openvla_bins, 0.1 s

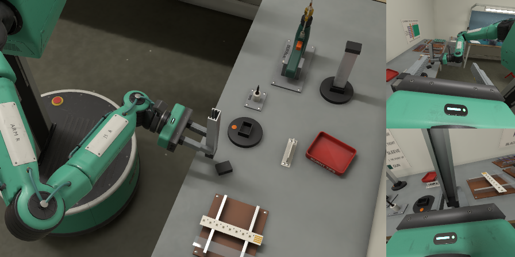R 43 37 1252, 91 41 -3, -37 77 -51, 31. L 20 -364 1291, -31 83 -47, -94 -21 25, 110. Camera 1157, 1 -56 -83

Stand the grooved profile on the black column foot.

136 122 133 128 128 128 50 128 128 128 128 128 128 255
